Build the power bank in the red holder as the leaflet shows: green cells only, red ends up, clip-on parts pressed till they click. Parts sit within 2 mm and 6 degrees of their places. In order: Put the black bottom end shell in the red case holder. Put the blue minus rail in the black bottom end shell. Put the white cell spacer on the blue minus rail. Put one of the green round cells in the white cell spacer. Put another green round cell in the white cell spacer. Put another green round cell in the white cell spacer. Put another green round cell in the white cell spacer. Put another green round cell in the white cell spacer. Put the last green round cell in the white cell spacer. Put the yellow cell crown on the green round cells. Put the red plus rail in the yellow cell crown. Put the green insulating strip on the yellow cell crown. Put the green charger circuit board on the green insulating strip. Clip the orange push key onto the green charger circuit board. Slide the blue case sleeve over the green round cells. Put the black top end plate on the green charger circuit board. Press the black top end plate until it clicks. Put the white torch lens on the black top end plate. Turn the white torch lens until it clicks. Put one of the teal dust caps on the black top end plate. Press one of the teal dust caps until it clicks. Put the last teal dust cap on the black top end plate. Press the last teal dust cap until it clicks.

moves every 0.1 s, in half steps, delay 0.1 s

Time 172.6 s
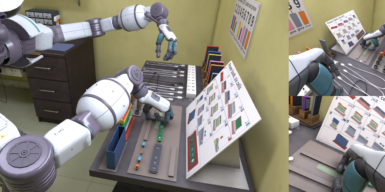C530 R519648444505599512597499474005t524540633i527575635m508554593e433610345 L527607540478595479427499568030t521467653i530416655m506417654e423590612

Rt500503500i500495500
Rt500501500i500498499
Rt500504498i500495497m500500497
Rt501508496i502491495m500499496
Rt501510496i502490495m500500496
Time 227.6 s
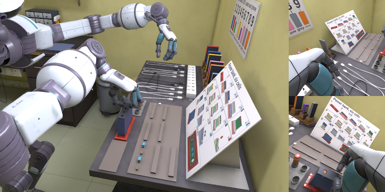C530 R485623433507600499596493472008t525538634i527577636m509554592e426583331 L527607540478595478427499569031t521468653i530417655m506417654e422585613

Rt499502500i500495500
Rt500504500i501495500
Rt500505500i501495500
Rt500505500i500495500
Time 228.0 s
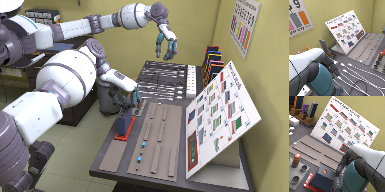C530 R485623433507600499596493472002t524540634i527571636m509554592e426583331 L527607540478595478427499569031t521468653i530417655m506417654e422585613

Rt500505499i500496500
Rt500505499
R500502500t500505500
R500508500t500504500m499500501
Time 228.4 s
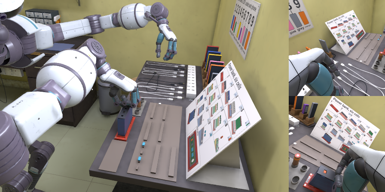C530 R485623433507600499596493472000t524546633i528565636m509554592e426583330 L527607540478595478427499569031t521468653i530417655m506417654e422585613

R500512500t500500499i500499499
R498516501t501501499i501497499m500500498
R498522501m500500496
R498526501498500501500e501504502
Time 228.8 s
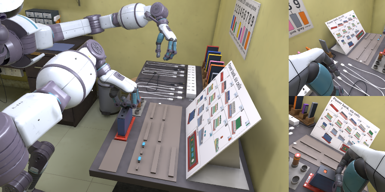C530 R485624433507600499596493472000t524548633i528565635m508554592e425583330 L527607540478595478427499569031t521468653i530417655m506417654e422585613

R500528500i500498500m500500496
hold
R500524500
R500518500
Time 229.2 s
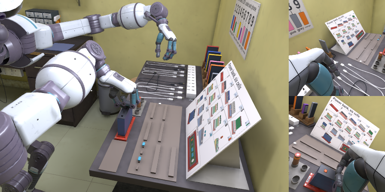C530 R485625433508600499596492472000t524549632i528565634m508554587e425583330 L527607540478595478427499569031t521468653i530417655m506417654e422585613

R500510500
R500502500
R500494500
R500488500m500500499
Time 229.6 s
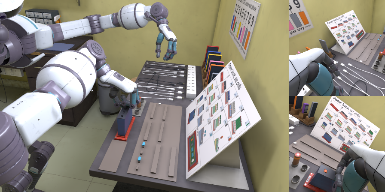C530 R485625433507600499596493472000t524548633i528564635m508554587e425583330 L527607540478595478427499569031t521468653i530417655m506417654e422585613

R500484500t500502499
hold
hold
R501500502
